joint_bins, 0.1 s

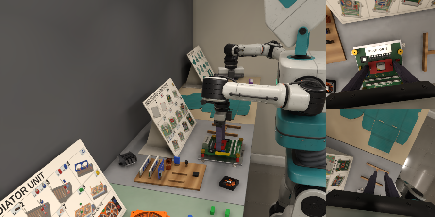R joints 98 71 -88 122 -83 97 128, 370 -310 168, 0 0 -100, -97 -23 0, 26. L joints 96 12 -108 104 92 -72 -89, 369 -1 49, 0 0 -100, -1 -100 0, 93. Torso joints 399. Base. Camera 193 1304 722, 31 -88 -36, -95 -32 -3

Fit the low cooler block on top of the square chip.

128 128 128 128 128 128 128 52 130 129 130 129 130 126 128 185 128 128 128 128
